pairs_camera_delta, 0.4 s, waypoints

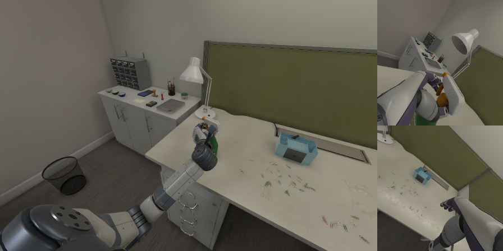R 507 166 201, 0 82 57, 52 -49 70, 96, tips 15 -12 123, 21 106 124, 4 106 125, -13 107 122, -28 104 102. L 104 17 703, 63 -21 75, 75 42 -51, 45, tips 15 -16 125, 24 -80 125, 6 -74 124, -10 -40 59, -21 -40 54. Base. Head 31 35. Camera 1337, 0 -82 -57

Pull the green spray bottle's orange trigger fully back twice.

R: position x=+0 y=+0 z=+1 | L: position x=-1 y=+1 z=+2 rotation rx=+0.4 ry=-0.5 rz=+0.8 grip=-10 thumb thumb_x=-1 thumb_y=+0 thumb_z=+0 index index_x=+0 index_y=+1 index_z=+0 middle middle_x=+0 middle_y=+1 middle_z=+0 ring ring_x=+0 ring_y=-1 ring_z=-1 little little_x=+0 little_y=+0 little_z=-1
